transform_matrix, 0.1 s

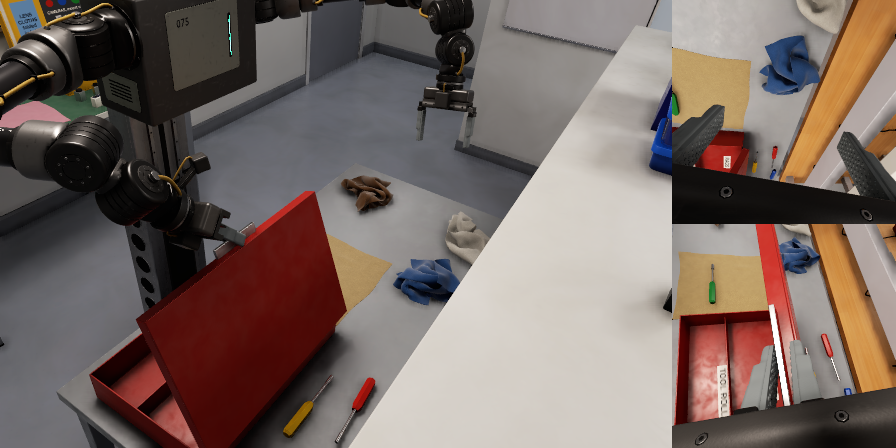R 507 -338 379, 24 67 -70, 94 1 33, 13. L 633 277 362, 17 -26 -95, 99 1 17, 110. Base. Camera 997 -841 941, -40 69 -60, 84 54 7
right matrix: -0.230 0.944 0.238 0.507 0.740 0.010 0.673 -0.338 0.633 0.331 -0.700 0.379; gripper: 0.013
left matrix: 0.037 0.985 0.168 0.633 0.965 0.009 -0.263 0.277 -0.260 0.172 -0.950 0.362; gripper: 0.110
base: 0.000 0.000 0.000

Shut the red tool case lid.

right matrix: -0.281 0.916 0.287 0.482 0.739 0.015 0.674 -0.338 0.613 0.401 -0.680 0.369
left matrix: 0.037 0.985 0.169 0.633 0.965 0.009 -0.262 0.277 -0.260 0.173 -0.950 0.363
